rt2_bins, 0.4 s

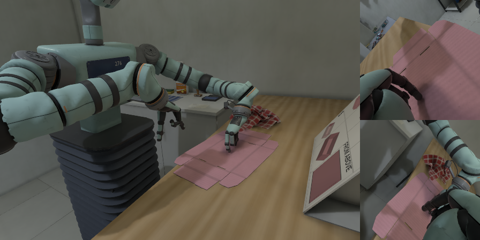R 388 -41 129, 0 0 -100, 17 98 0, 61, tips 13 -11 103, 13 89 104, 5 37 62. L 504 157 11, 0 0 -100, 2 100 0, 27, tips 13 -12 101, 13 -67 102, 5 -37 55. Base. Camera 746 -498 376, -54 77 -34, 83 55 -8

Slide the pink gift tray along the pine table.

0 129 128 128 128 128 128 63 128 128 128 128 128 128 128 128 128 128 128 134 126 128 128 73 128 148 130 128 109 130 128 128 133 128 128 128
